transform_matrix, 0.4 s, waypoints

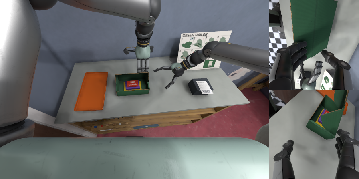R 551 -197 947, -8 70 -71, 74 52 43, 125, tips 0 -71 146, 23 72 147, 0 72 147, -23 72 147. L 554 -42 1057, 0 1 -100, 99 11 0, 41, tips 0 30 145, 23 -28 146, 0 -28 147, -23 -29 147. Base. Head 0 57. Camera 125 -3 1464, 54 0 -84, 0 -100 0
right matrix: -0.666 0.742 -0.076 0.551 0.496 0.517 0.698 -0.197 0.557 0.427 -0.712 0.947; gripper: 0.125; thumb: 0.000 -0.071 0.146; index: 0.023 0.072 0.147; middle: 0.000 0.072 0.147; ring: -0.023 0.072 0.147
left matrix: -0.108 0.994 0.001 0.554 0.994 0.108 0.008 -0.042 0.008 0.002 -1.000 1.057; gripper: 0.041; thumb: 0.000 0.030 0.145; index: 0.023 -0.028 0.146; middle: 0.000 -0.028 0.147; ring: -0.023 -0.029 0.147
base: 0.000 0.000 0.000
head: 0.000 0.994

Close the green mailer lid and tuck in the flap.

right matrix: -0.357 0.918 -0.175 0.576 0.358 0.307 0.882 -0.169 0.863 0.252 -0.438 0.930; gripper: 0.126; thumb: 0.000 -0.076 0.145; index: 0.023 0.074 0.147; middle: 0.000 0.074 0.147; ring: -0.023 0.074 0.147
left matrix: -0.104 0.995 0.007 0.556 0.995 0.104 0.006 -0.061 0.005 0.007 -1.000 1.057; thumb: 0.000 0.031 0.145; index: 0.023 -0.029 0.147; middle: 0.000 -0.029 0.147; ring: -0.023 -0.029 0.146
